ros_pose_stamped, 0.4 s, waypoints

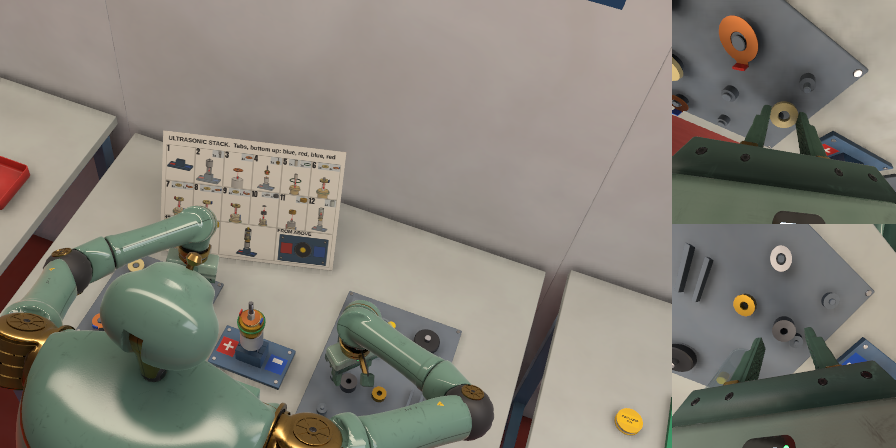R 416 -227 60, 0 0 -100, -73 69 0, 56. L 471 180 34, -35 1 -94, 27 -96 -11, 36. Base. Camera -391 -360 1641, 59 15 -79, 33 -94 7
right_pose: {position: {x: 0.4156, y: -0.2274, z: 0.0603}, orientation: {x: 0.397, y: -0.918, z: 0.000, w: 0.002}}
right_gripper: {position: 0.0562}
left_pose: {position: {x: 0.4705, y: 0.1800, z: 0.0342}, orientation: {x: -0.974, y: -0.144, z: 0.174, w: 0.031}}
left_gripper: {position: 0.0358}
base: {forward: 0.0000, left: 0.0000, turn_left: 0.000}

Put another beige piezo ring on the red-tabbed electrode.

right_pose: {position: {x: 0.4156, y: -0.2276, z: 0.0603}, orientation: {x: 0.397, y: -0.918, z: 0.000, w: 0.001}}
left_pose: {position: {x: 0.4739, y: 0.1355, z: 0.1393}, orientation: {x: -0.947, y: -0.292, z: 0.127, w: 0.042}}
left_gripper: {position: 0.0319}
base: {forward: 0.0002, left: 0.0002, turn_left: -0.001}
